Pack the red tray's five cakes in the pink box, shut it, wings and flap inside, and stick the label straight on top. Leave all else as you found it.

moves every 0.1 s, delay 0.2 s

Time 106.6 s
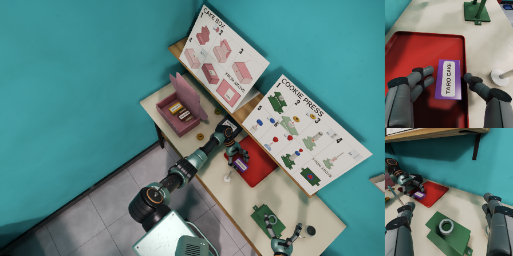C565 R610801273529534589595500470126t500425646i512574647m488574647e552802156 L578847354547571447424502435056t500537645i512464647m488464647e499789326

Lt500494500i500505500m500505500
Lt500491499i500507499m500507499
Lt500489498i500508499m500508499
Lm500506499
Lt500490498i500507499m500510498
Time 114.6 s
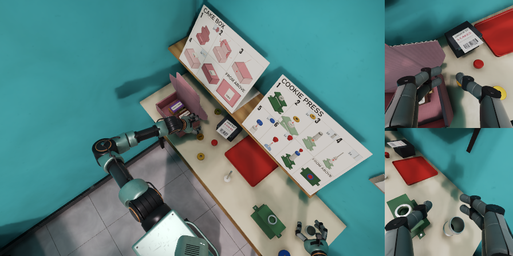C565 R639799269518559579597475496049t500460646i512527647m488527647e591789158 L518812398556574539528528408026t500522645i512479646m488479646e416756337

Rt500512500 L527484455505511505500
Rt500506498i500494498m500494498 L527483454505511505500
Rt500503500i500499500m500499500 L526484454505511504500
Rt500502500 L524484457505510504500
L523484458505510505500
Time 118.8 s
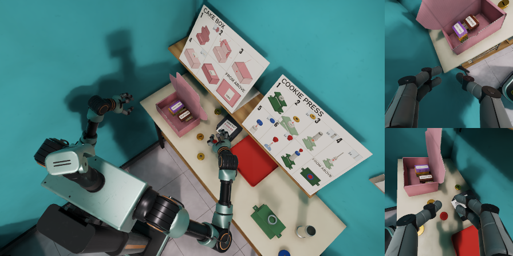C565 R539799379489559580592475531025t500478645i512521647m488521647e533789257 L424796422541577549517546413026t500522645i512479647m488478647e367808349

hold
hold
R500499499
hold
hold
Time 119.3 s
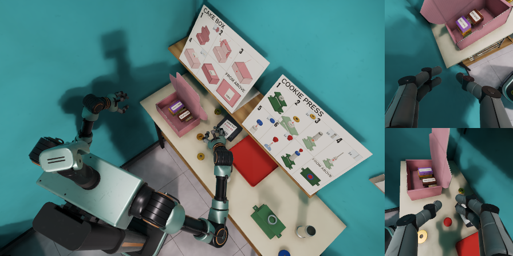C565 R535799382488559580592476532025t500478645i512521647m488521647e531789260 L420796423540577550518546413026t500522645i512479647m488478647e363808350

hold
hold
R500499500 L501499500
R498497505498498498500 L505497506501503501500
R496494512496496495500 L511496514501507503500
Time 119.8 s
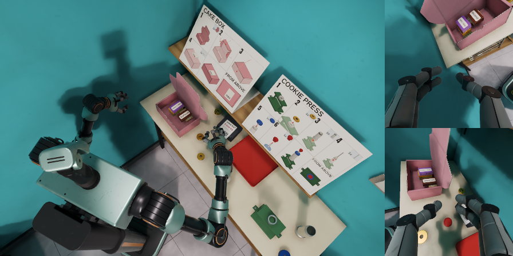C565 R534799382488559580591475532025t500478645i512521647m488521647e531789260 L419796423540577550518546413026t500522645i512479647m488478647e363808350

R494491520494494492500 L519495522502511505500
R493489525492493490500 L526493528503513506500
R492489529491492489500 L531491529504514507500
R492491528491492489500 L532491527504515507500
R492496527491493489500 L535491526505515508500
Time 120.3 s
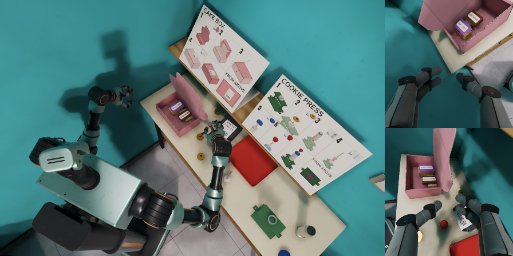C565 R533796390488566574585469542025t500478645i512521647m488521647e523797280 L428794433541579546502549413026t500522645i512479647m488478647e376805358

R493501524492494491500 L535492525505514508500
R495504518495496494500 L536493524505514507500
R497504512497497496500 L538494525504515507500
R499502505 L538497524504515507500
L540498525504515507500
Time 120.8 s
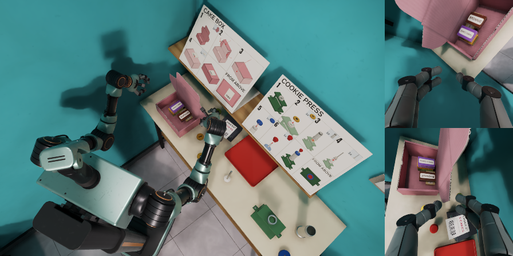C565 R529795404492578562574462556025t500478645i512521647m488521647e509798308 L446791448541582540471554421026t500522645i512479647m488478647e397795370

R499499499500500499500 L540502526504515506500
L539504527503515505500
L533505525502513505500
L527505521502511503500
L519504515501508502500
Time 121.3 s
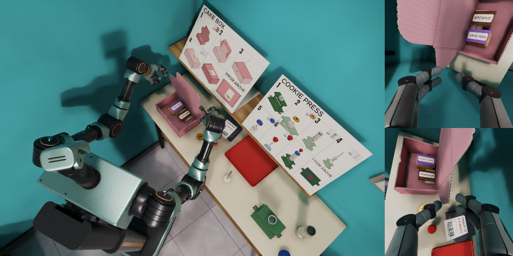C565 R529796405493579561572462558025t500478645i512521647m488521647e507798311 L468792463541585532443552436026t500522645i512479647m488478647e409777381

L512502510501506501500
L505500505
hold
hold
hold
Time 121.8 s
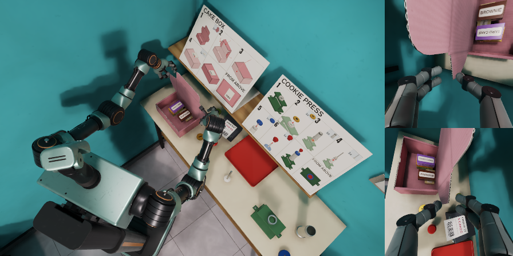C565 R529796405493579561572461558025t500478645i512521647m488521647e507798311 L478794470541587528432550446026t500522645i512479647m488478647e413763389

hold
R496503504500501500500 L498506502
R493508509 L498512504500501500500
R493513512 L499517503
R495516513t500504500i500495500m500495500 L500519502t500496500i500504500m500504500
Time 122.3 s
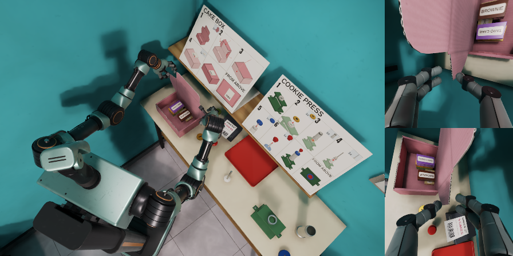C565 R528798406493579561572462557025t500478645i512521647m488521647e506798311 L478796471541587528432550446026t500522645i512479647m488478647e412764389

R497514511t500503499i500497499m500497499 L501518501t500495500i500505500m500505500
R499511508t500511496i500491497m500491497 L501513500t500499500i500501500m500501500
R499506504t500502499i500498499m500498499 L500506499t500494498i500505499m500505499
Rt500508497i500494498m500494498 L499501498t500499500i500501500m500501500
Rt500497502i500502501m500502501 Lt500494499i500505499m500505499
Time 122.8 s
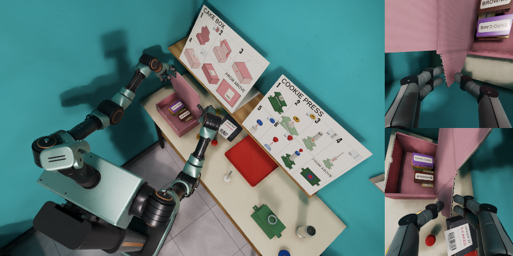C565 R526805412493579561572462558012t500485643i512515645m488515645e500798314 L479805473542587527432550446019t500519645i512482647m488482647e412763389

Rt500501500i500499500m500499500 Lt500499501i500502500m500503500
Rt500498503i500501502m500501502 Lt500497500i500504500m500504500
Rt500501501i500498501m500498501 Lt500497501i500504501m500504501
Rt500502501i500497501m500497501 Lt500496500i500504500m500504500
Rt500504500i500496500m500496500 Lt500496500i500505500m500505500
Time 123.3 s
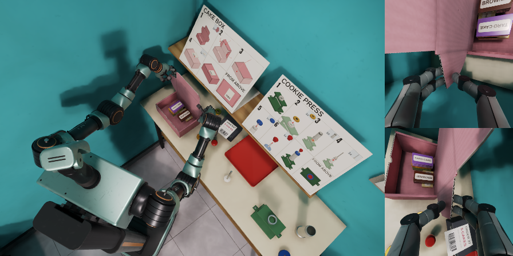C565 R526805412493579561572462557011t500485645i512514646m488514646e500798314 L479805473542587528432550446009t500513645i512487646m488487646e412764389

Rt500504500i500495500m500495500 Lt500495500i500505500m500505500
Rt500504500i500498500m500495500 Lt500501500i500505500m500505500
Rt500504500i500501500m500495500 Lt500496498i500503498m500503498
Rt500501500i500498499m500498500 Lt500487493i500509495m500509495
Rt500508496i500491496m500494497 Lt500478488i500515492m500514492
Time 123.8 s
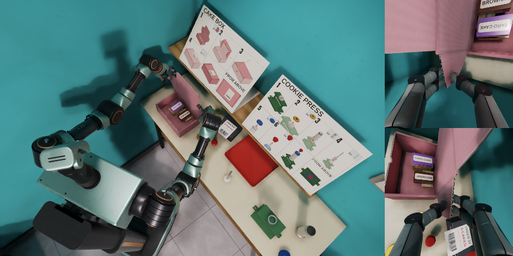C565 R526805412493579561572462557003t500490645i512511647m488508647e500798314 L479805473542587528432550446002t500511646i512492647m488492647e412763389

Rt500516491i500484493m500488493 Lt500477488i500517492m500516492
Rt500521487i500481491m500484491 Lt500479488
Rt500520489i500482492m500486493 Lt500480489m500516492
Rm500486493
hold
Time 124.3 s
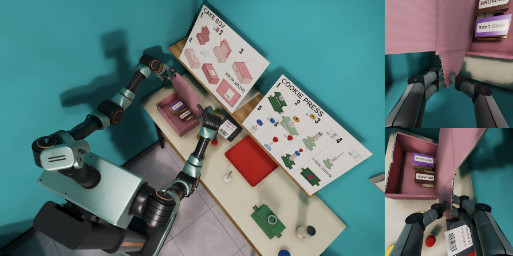C565 R526805412493579561572462557000t500492644i512509646m488505645e500798314 L479805473541587527432550446000t500508644i512493646m488493646e412763389

hold
hold
hold
L498497498
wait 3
R499499499500504503500 L498499498499497499500
R499500498499508506500 L498499498497494498500
R498500498499509507500 L498499498496493497500
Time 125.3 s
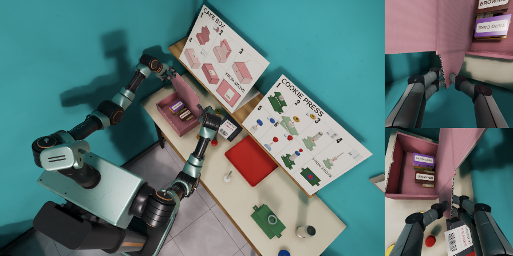C565 R526805412493579561572462557000t500492644i512509646m488505645e500798314 L478805473542587527432550446000t500508644i512493646m488493646e412764389

R498500498499508507500 L498499498497494497500
R498500498499508507500 L497499498497494497500
R499500498499509507500 L497499497497493497500
R499501498499509507500 L498500498497493498500
R498501498499509508500i500486493m500484492 L498500498496493498500
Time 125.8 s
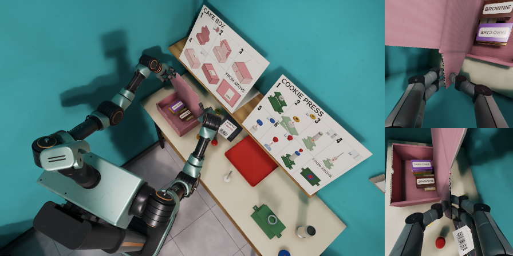C565 R526806412493579561584473546000t500492644i512507646m488506646e500799314 L478805472542587527441549436000t500508644i512493646m488492646e411765389

R498502498499510508500 L498500498496493497500
R499502498499510508500 L498500498496493497500
R499502498499510508500 L498500498496493497500
R499502498499510509500 L498500498496493497500i500515492m500518491
R499502498499510509500i500489495m500481491 L498500498496492497500
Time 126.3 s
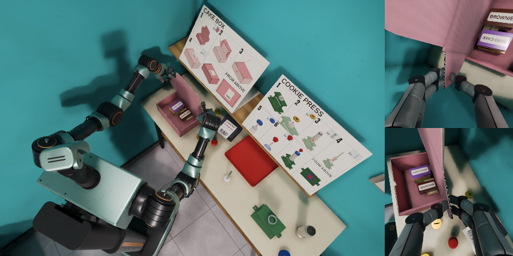C565 R525806412492579560594486531000t500492644i512506645m488507646e500799314 L477806472542586527452547426000t500508644i512494646m488492646e411766388

R499502499499510508500 L499500498497492497500
R499502499499510508500 L499500498497492497500
R499502498499509508500 L498500498496493497500
R499502498499509508500 L498500498496493497500
R499502499498509508500i500492496m500479490 L499500499496493497500
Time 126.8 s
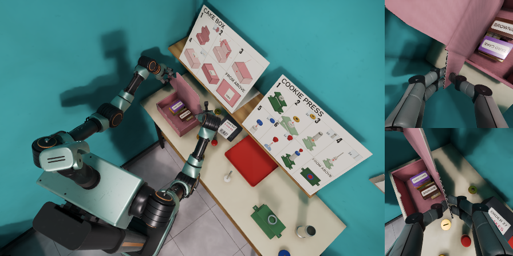C565 R524806411491579560599500514000t500492644i512504645m488508646e500799314 L477806471543586528465544417000t500507644i512494646m488491646e411768388

R498502498498509508500 L498500498496493497500t500482490m500520490
R497502498498510509500 L497500497496492497500
R497502498498511510500 L497500496496492496500
R497502498498510509500t500521488i500495497 L497500497495493496500
R497503498498510509500 L497500497495493497500
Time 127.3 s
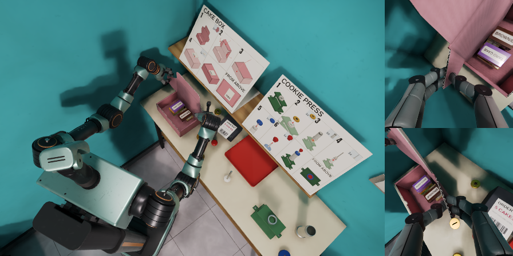C565 R523806411490580559599514498000t500491645i512503644m488509646e499799314 L476806470543586527478539411000t500507644i512494646m488491646e410769387

R497503498498510509500 L497500496496492497500
R497502498498509509500i500497498m500480490 L497501496496492496500
R497502498498509509500 L498501496495492496500
R497502498498509509500t500523487i500498499 L498500496495492497500
R496502498498510509500 L498500495495492497500
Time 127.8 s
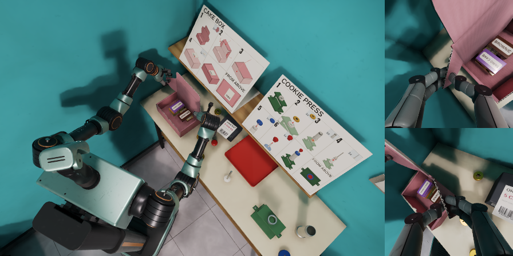C565 R521806410487580558594529481000t500490645i512501643m488509646e499799314 L475806468545585526492533406000t500507644i512494646m488491646e409772386

R496502498498510509500i500499500m500480491 L498501494495492496500
R496502498497509509500 L498501494495492496500
R495502499497509509500 L498501494495491496500
R496502499497509509500i500500501m500478489 L499501493494491496500
R495502499497509510500 L500501493494491495500
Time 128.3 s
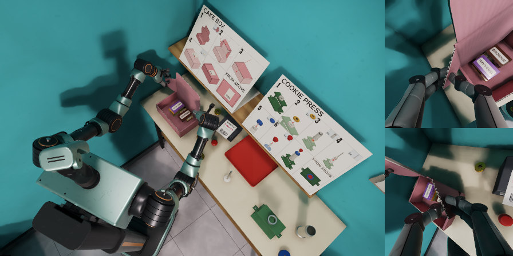C565 R519806410485581557585540465000t500489645i512501644m488510647e498799315 L474806466546585526508525404000t500507644i512495646m488490646e408775384

R495502499497509510500 L500501493494491495500t500483491m500521489
R496502500497508509500m500476488 L500501493493490496500
R496502500497508508500 L501501493493490496500
R496502500497508508500 L501501494494490495500
R495502500497507509500 L501501493493490495500
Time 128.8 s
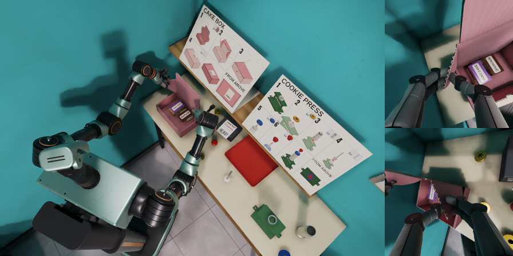C565 R516806411482581555572549452001t500489645i512503645m488512647e497798316 L474806463548584525526514404000t500507644i512495646m488491646e407778382

R495502501497507509500 L502501493493490496500
R495501502497507508500t500524486m500474486 L503501493493490496500
R496501501497507508500 L503501494493490495500
R495501501498506509500 L502501494493490495500
R495501502498506509500 L502501494494491496500
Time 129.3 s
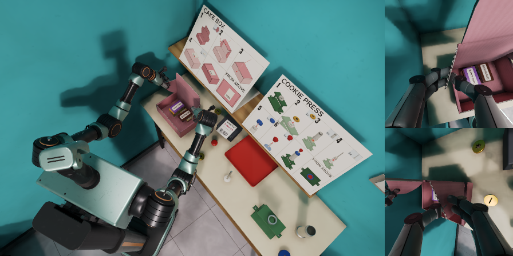C565 R514806412480582553560553441002t500489645i512505646m488512647e495797318 L474806461550583525543501410000t500508644i512495645m488491645e407780380

R496501502498505508500 L502501495494492496500
R496501502498505508500i500494498 L502501495494492496500
R496501503498505508500 L502501495494491496500t500481490i500512493m500519491
R495501504498507509500 L504501494492489495500
R495501505497509511500 L505501494490486494500
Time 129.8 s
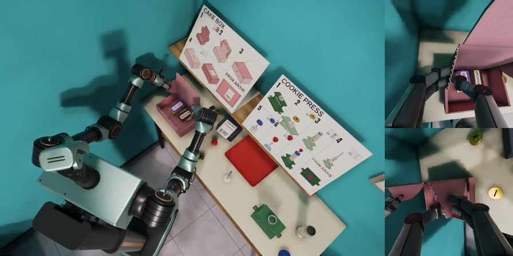C565 R512806413477583551549555432003t500489645i512507646m488512647e495796320 L475806458552582524557488418000t500508645i512496645m488492645e407782378

R495501506497509512500 L505501494490486494500
R496501506497508511500i500491496m500476487 L505501494492489495500t500480489i500510495m500518492
R498501503499505507500 L503501496495493497500
hold
R499500500
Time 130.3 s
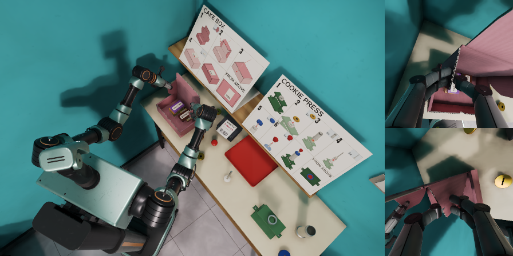C565 R510806416473583549531555423002t500489645i512509647m488509646e495794323 L477806456554581522571471436000t500509645i512497644m488492645e408783377

Ri500489497m500478489
hold
R499500499503500502500t500515493i500493498m500486494 L500501499501500498500t500482491i500507497m500516494
R497501496505498501500t500503499i500499499m500498499 L497502497502500496500t500484492i500505498m500514495
R494502494509496500500t500499500i500501500m500501500 L493504494503501493500t500485493i500504498m500513495
R490502492513495499500t500498500i500503500m500503500 L490505492505501489500t500486493m500512495
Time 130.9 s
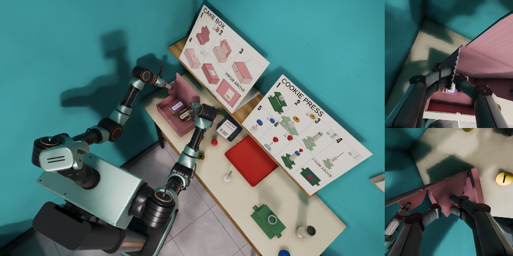C565 R510807416473583549529556422002t500489645i512509647m488509646e495794323 L477806455554581523572469438000t500509645i512497644m488492645e408784376

R488502491515494497500t500501499i500501500m500500499 L488506491506501487500i500503498
R486503490515493495500t500500499i500501500m500501500 L487507490507502486500t500487494i500503499m500512496
R486503490515493494500t500495499i500506500m500505500 L488508490507502486500m500511496
R487503491516493493500t500493499i500507499m500507500 L488509491507502486500
R488505491515494493500t500493500i500507499m500507500 L490510491507502486500m500510496
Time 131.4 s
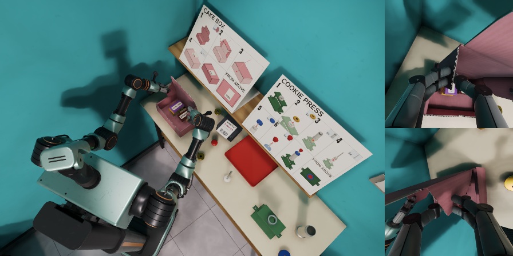C565 R505808412471573562539568438010t500486646i512513647m488513646e491802312 L473809452568567529564463433000t500510645i512495645m488492645e398795368

R488508490515494492500i500507499m500507499 L490511492508502486500
R488509490515494491500t500497500i500503500m500506499 L490513492508502486500t500487494i500503499
R489511491515494490500m500505500 L491513492508502486500m500509497
R490513491516495490500m500502500 L491515493509501486500
R491513491515495490500m500499501 L492515494509501487500t500486493
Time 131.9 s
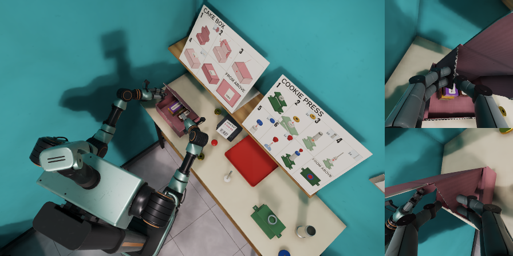C565 R499811408472557577556575465028t500478645i512523646m488523646e482809296 L467814448583545534553459425000t500510646i512495645m488492645e385804358

R491513492514496490500t500502500m500499500 L493515494508501488500
R493511494512497491500t500505499i500496499m500497500 L495513495507501490500
R495509496508498493500t500499500i500498500m500499500 L496510497505501493500
R498504498504499497500m500499500
hold
